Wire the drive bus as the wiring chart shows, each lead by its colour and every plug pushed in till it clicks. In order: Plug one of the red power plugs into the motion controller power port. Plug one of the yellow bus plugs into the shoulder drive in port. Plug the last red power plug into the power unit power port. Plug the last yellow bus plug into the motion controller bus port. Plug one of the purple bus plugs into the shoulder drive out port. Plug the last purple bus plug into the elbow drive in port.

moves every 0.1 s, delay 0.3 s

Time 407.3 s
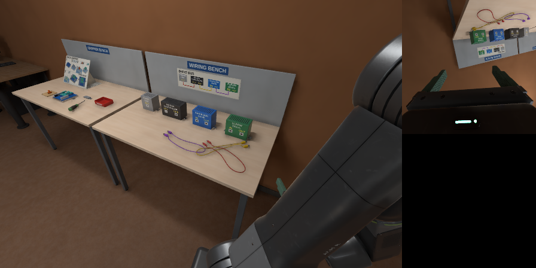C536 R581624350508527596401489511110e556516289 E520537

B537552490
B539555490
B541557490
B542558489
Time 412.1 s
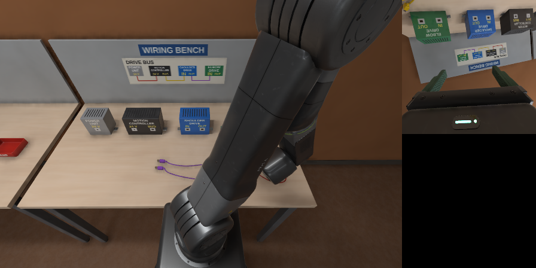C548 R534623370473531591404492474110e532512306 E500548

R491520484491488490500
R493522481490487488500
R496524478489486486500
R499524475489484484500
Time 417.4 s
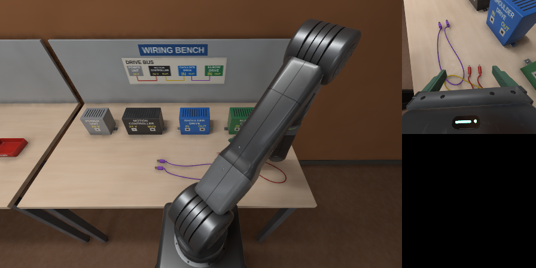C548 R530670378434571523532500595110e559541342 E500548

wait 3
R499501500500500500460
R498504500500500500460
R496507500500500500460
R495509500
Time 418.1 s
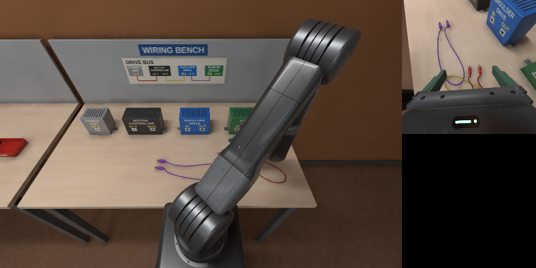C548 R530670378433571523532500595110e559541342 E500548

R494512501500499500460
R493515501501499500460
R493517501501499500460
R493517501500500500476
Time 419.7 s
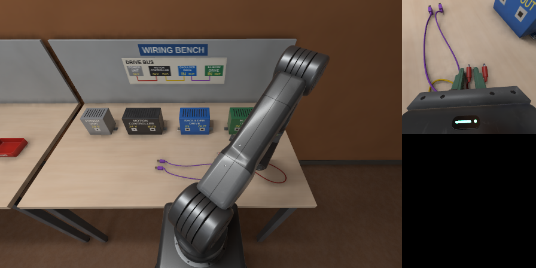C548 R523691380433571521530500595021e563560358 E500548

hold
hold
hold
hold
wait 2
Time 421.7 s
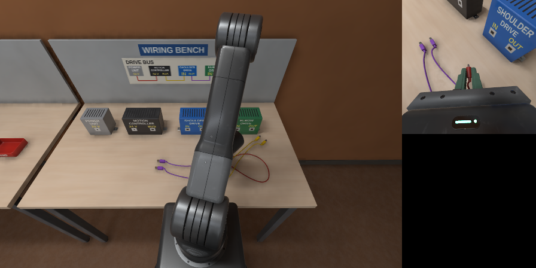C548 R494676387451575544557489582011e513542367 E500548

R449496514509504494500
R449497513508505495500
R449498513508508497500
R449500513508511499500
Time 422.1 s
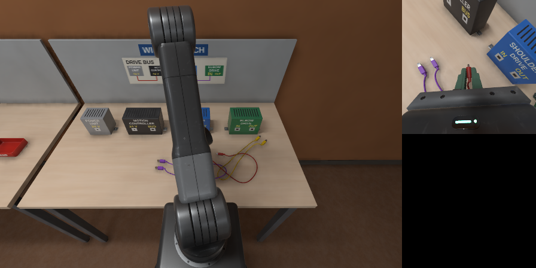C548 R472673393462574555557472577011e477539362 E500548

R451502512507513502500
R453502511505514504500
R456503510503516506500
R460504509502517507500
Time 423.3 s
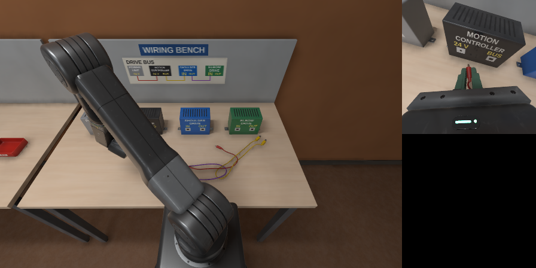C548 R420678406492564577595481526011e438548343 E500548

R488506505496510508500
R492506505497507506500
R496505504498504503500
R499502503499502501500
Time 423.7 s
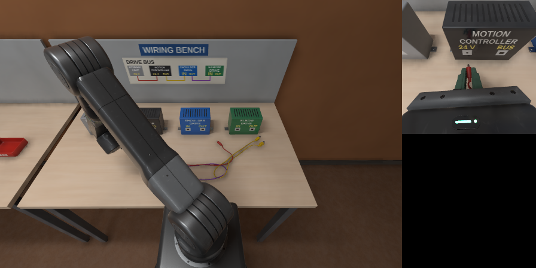C548 R412681409499569572600497504011e437551346 E500548

R501501502
hold
R501499499
hold
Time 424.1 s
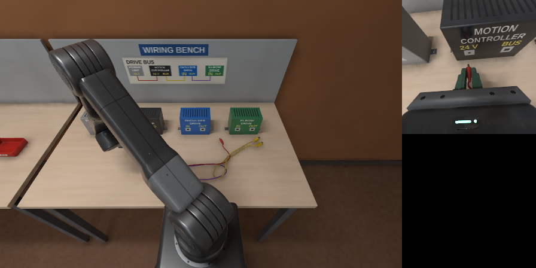C548 R410683410500571571600500500011e437552347 E500548

hold
hold
hold
hold
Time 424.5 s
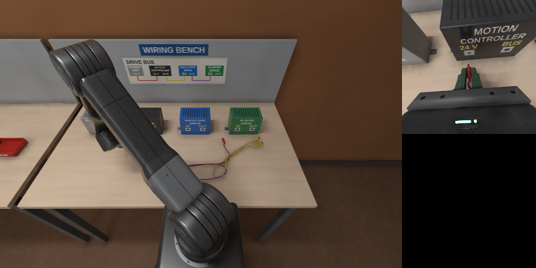C548 R410683410500571571600500500011e437552347 E500548

hold
R502498499
hold
R502499499
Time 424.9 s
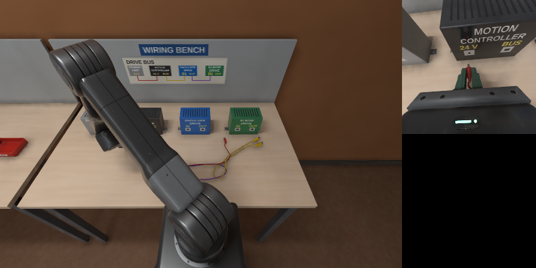C548 R410683410500571571600500500011e437552347 E500548

hold
hold
hold
hold
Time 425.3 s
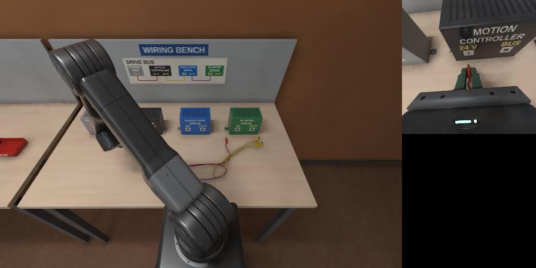C548 R411683410500571571600500500011e437552347 E500548

hold
hold
hold
hold
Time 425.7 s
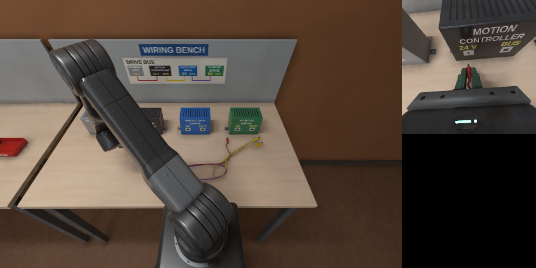C548 R411683410500571571600500500011e437552347 E500548

hold
R501499501
R501498502
R501498503500501501500
R501498504
R502498504
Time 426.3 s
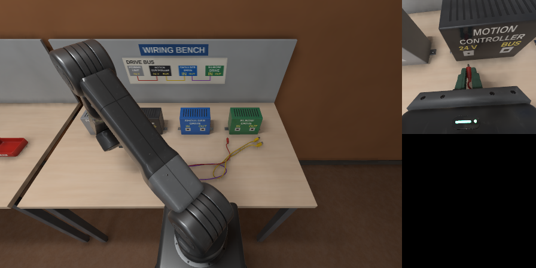C548 R411683411500571571600500500011e437552348 E500548

R502498504
R501498504500501500500
R501499505
R502499505
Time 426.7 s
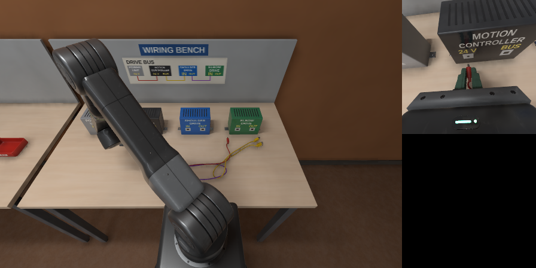C548 R411682413500571571600500500011e438552349 E500548

R502498505
R501498505
R501499505
R501499504
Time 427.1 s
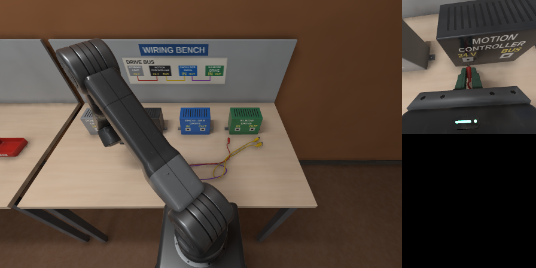C548 R412682415501571571600500499011e439553350 E500548

R501499504
R500499504
R500499504
R501499504
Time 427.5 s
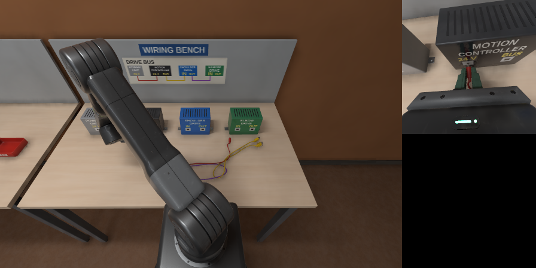C548 R412682418501571571600500499011e440553351 E500548

R501499505
R501499506
R500499507
R500499508
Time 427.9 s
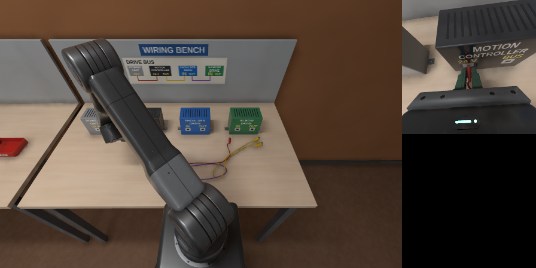C548 R411682419501571570600500499011e440554352 E500548

R500499509
R500499509
R501499509
R501499500500500500500
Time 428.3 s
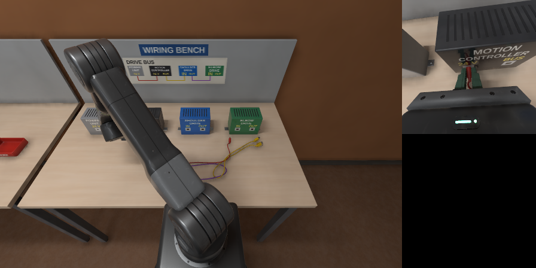C548 R411682421501571570600500499011e441554353 E500548

R500499500501500500500
hold
R501499501
hold
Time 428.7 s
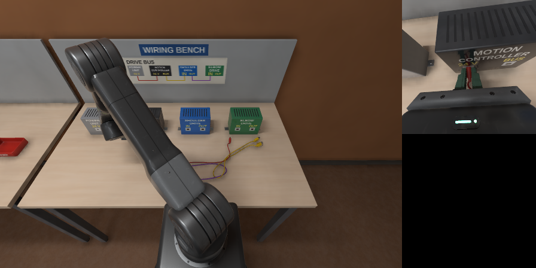C548 R411682420501572570600500499011e441554353 E500548

hold
R501499499
hold
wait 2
R501499499500500500517
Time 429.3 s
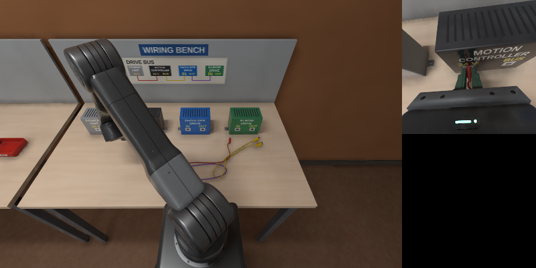C548 R411682420501571570600500499011e441554353 E500548

hold
hold
hold
hold
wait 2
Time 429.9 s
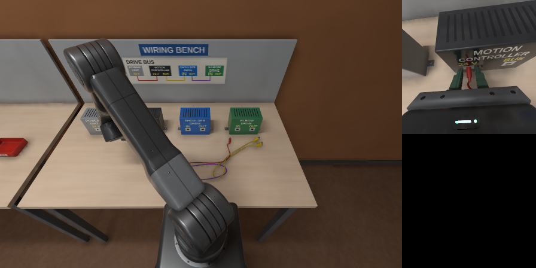C548 R411682420501571570600500499028e441554353 E500548

R501496498
R501493497
R503488493501501500500
R507483490501502500493
R516478487500504501500
R526478485500506500500
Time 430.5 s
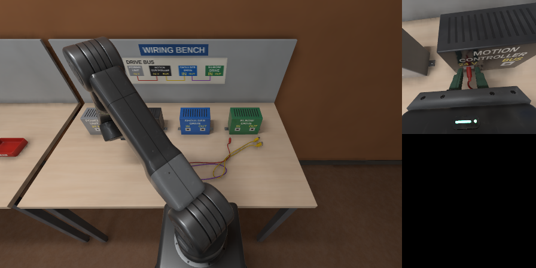C548 R412679419502571570600500498028e441552351 E500548

R536479485500509500500
R544482486500510500500
R550485488501510500500
R552488489501510499500
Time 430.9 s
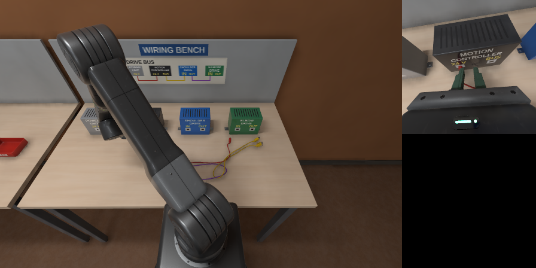C548 R422670413507571570599500489021e447542346 E500548

R552490491500509499500
R552492492500509500500
R553493492500509500500
R553494493501508499500
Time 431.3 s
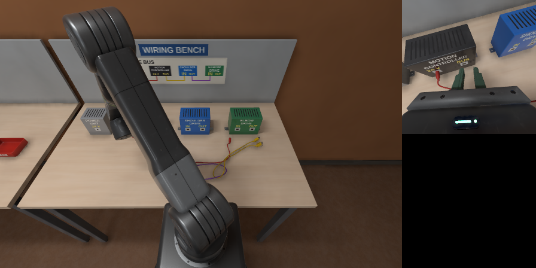C548 R444665409517570569597500475021e456535345 E500548

R554496494501508499500
R554497495500508500500
R554498495500508500500
R553499496501508500500
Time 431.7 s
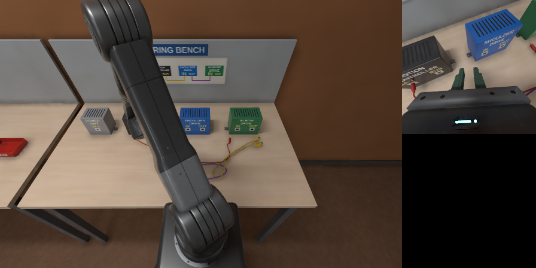C548 R467663406526570567593500464021e466531346 E500548

R553500496501508499500
R554501497500508499500
R554502498500508500500
R554503498501508500500
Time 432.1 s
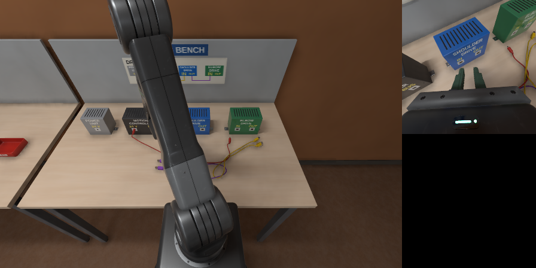C548 R490663405533570564588500453021e476529349 E500548

R553504498501507499500
R552505499500507499500
R552506500500508500500
R553506501501509500500
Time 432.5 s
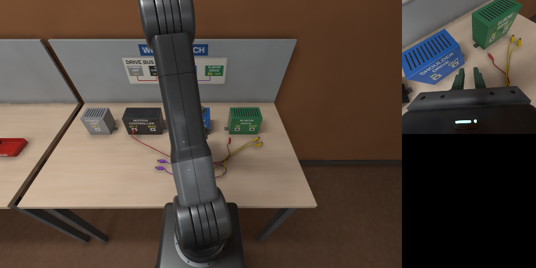C548 R513664404540569560583501444021e488530354 E500548

R552508501501509499500
R551509502500508499500
R551511503500508499500
R551512504501509499500
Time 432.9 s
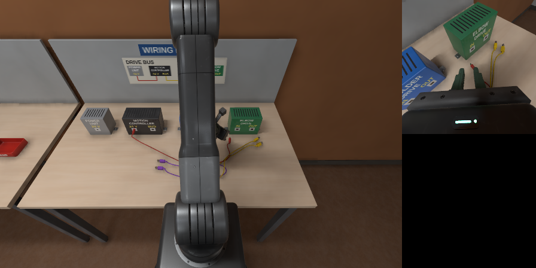C548 R536667405548569555575501434021e501533359 E500548

R549515506501510500500
R546516507500510500500
R539515507500509499500
R531513506501508499500
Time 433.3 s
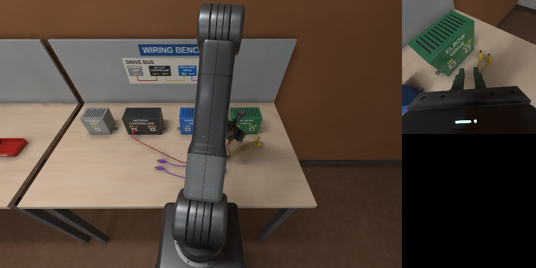C548 R558673407555569548566501424021e516540365 E500548

R521510505501506500500
R513507503500504500500
R505503501
hold
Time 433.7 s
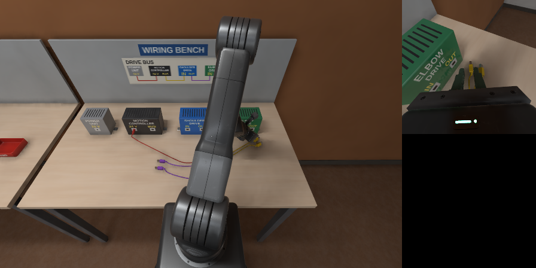C548 R572679410560568542556501417021e525547369 E500548

hold
hold
hold
hold
hold
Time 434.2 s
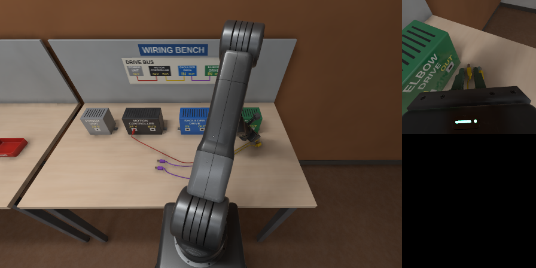C548 R573680411561568541555501416021e526548369 E500548

R499499499
R498499499
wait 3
R501502500
R502504501
R503508502500499500500
R504511502
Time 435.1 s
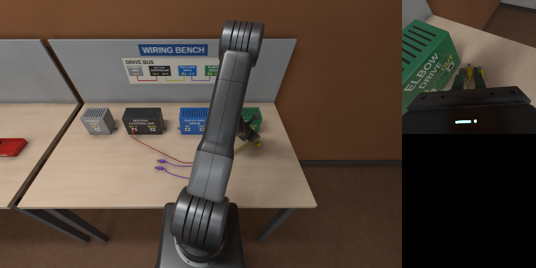C548 R573680411561568541555501416021e526548370 E500548

R505514503500499500500
R505514503
R503512502500499499500
R502509501
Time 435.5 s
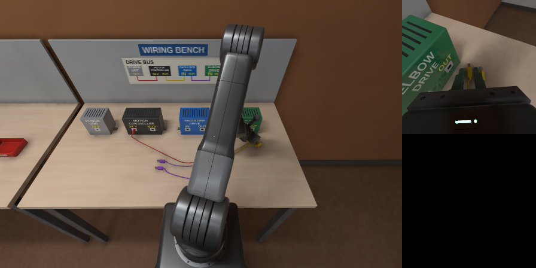C548 R575685412560568541556501417021e528553373 E500548

R501506501
R501504500
hold
hold
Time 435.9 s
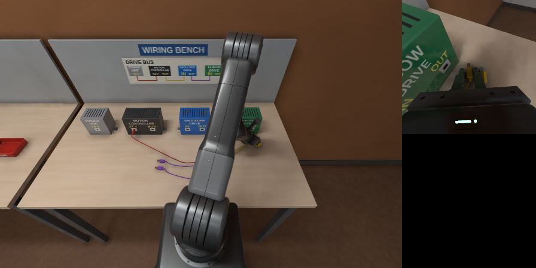C548 R576690413560568542557500418021e529558375 E500548

R499499499500500500479
hold
hold
hold
hold
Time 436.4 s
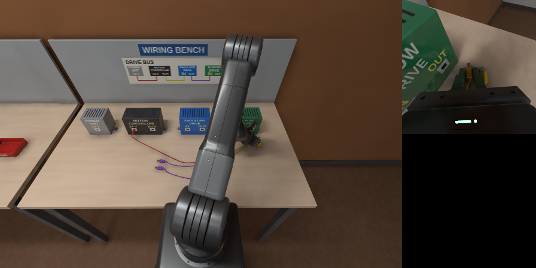C548 R577691413560568542557500418021e529558376 E500548

hold
R500496499
R499491499
R494486498501498500500
R488481498503496500500
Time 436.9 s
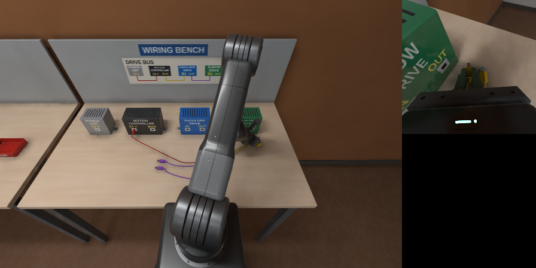C548 R577691413560568542557500418012e529558375 E500548

R478478498505493500500
R470477497507491501500
R462479496508489503500
R457482496509487504500
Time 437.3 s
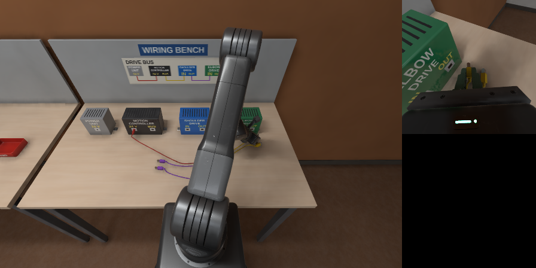C548 R572683413557566548561503421012e525551372 E500548

R455485496509486506500
R455487497509486508500
R457489497509487510500
R458491497508488512500
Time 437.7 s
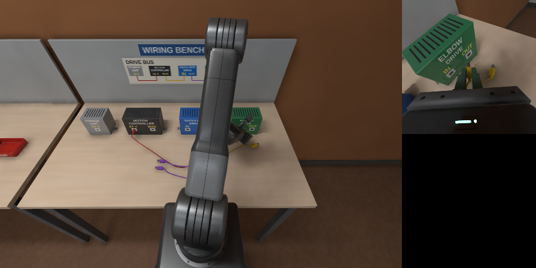C548 R554675411543563565574517435012e515546370 E500548

R459493497507489513500
R460494497507490514500
R462495497506490514500
R464496497505491515500
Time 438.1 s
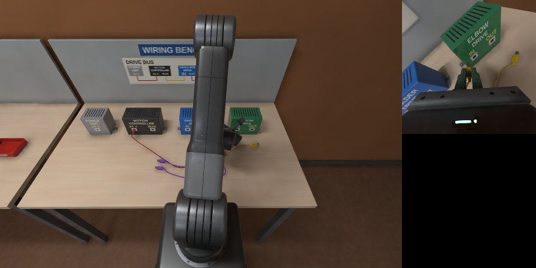C548 R536671411520560578580536452012e508545370 E500548

R466497497505491516500
R467497498505492516500
R469498499504493516500
R470499498503493517500
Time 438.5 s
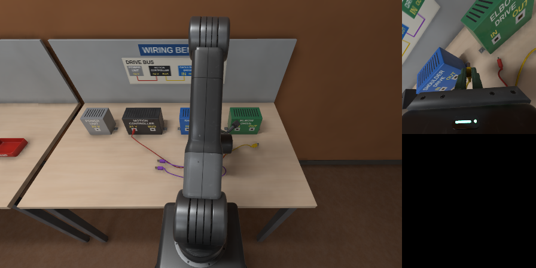C548 R520670410496555583575557466012e507547372 E500548

R471499498502493517500
R473500498501493517500
R474500498501493517500
R476501498501494517500
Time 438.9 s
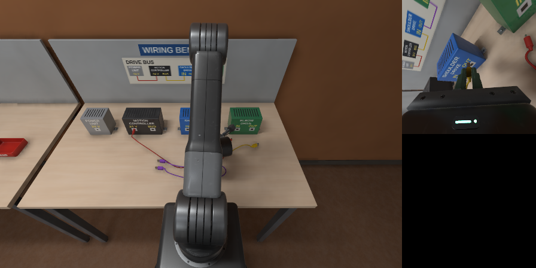C548 R506669409474548584561576476012e506552376 E500548

R478502499501494517500
R480503499500494517500
R481504499499494517500
R483504499499495517500
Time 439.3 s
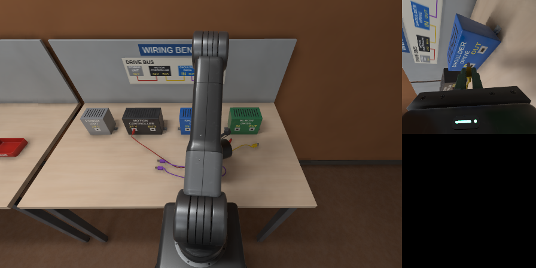C548 R495670408455538581542589481012e509559380 E500548

R484505499499495517500
R486506500498494517500
R489508501498495514500
R492510502499496511500
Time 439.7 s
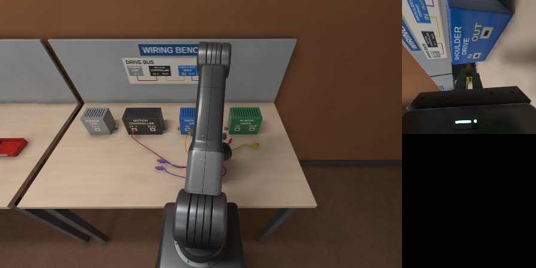C548 R487672408440526576519596482012e512569385 E500548

R494511502500497507500
R497511502500499504500
R499509502
R500506501
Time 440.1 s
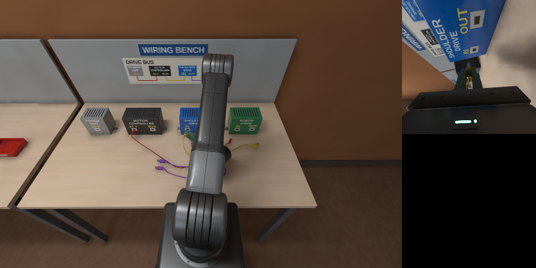C548 R483676409432517571503598480012e515579389 E500548

R500502501
R500500500
hold
hold
